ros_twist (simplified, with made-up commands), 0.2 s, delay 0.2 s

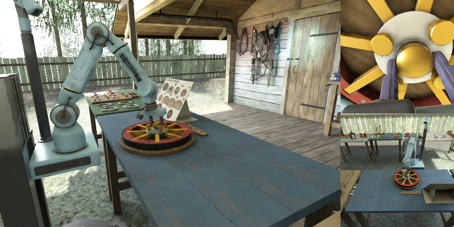R 464 -109 89, 15 14 -98, 70 -71 0, 45. Base. Camera 99 -1087 413, 42 87 -25, 90 -44 -3

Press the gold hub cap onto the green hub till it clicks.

twist: {linear: {x: 0.003, y: -0.003, z: -0.013}, angular: {x: 0.00, y: 0.00, z: 0.00}}
gripper: {position: 0.036}
cmd_vel: {linear: {x: 0.000, y: 0.000}, angular: {z: 0.00}}
